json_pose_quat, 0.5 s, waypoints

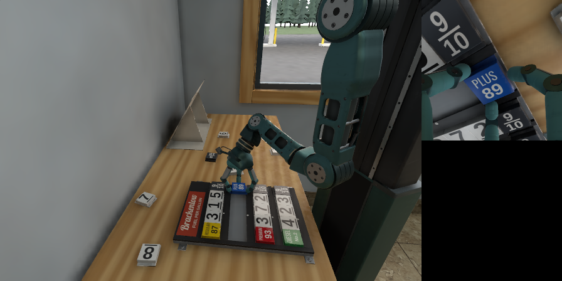R 199 -217 31, 1 2 -100, -99 -11 -1, 57, tips 0 -40 152, 28 16 152, -33 19 152. Base. Camera 489 392 573, -25 -85 -47, -96 29 -1
{"arm": {"position": [0.199, -0.217, 0.031], "rotation": [0.009, -0.746, 0.666, 0.003], "gripper": 0.057, "thumb": [0.000, -0.040, 0.152], "index": [0.028, 0.016, 0.152], "middle": [-0.033, 0.019, 0.152]}, "base": [0.000, 0.000, 0.000]}

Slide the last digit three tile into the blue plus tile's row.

{"arm": {"position": [0.229, -0.148, 0.036], "rotation": [0.058, -0.742, 0.667, 0.020], "gripper": 0.068, "thumb": [0.000, -0.042, 0.152], "index": [0.035, 0.020, 0.152], "middle": [-0.037, 0.022, 0.152]}}
